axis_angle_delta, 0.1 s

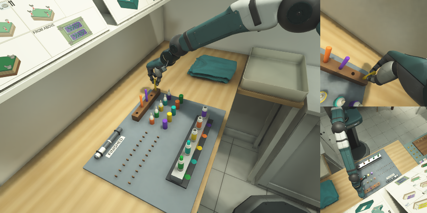R 810 -136 887, 3 0 -100, 98 -20 3, 0, tips 15 36 125, 16 57 126, 7 44 74. Camera 434 451 1383, 38 -62 -68, -87 -49 -4

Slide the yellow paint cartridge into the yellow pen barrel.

position: 0.0 0.0 0.6; thumb: 0.1 0.9 -0.3; index: 0.2 -0.9 -0.3; middle: 0.0 0.0 -0.3
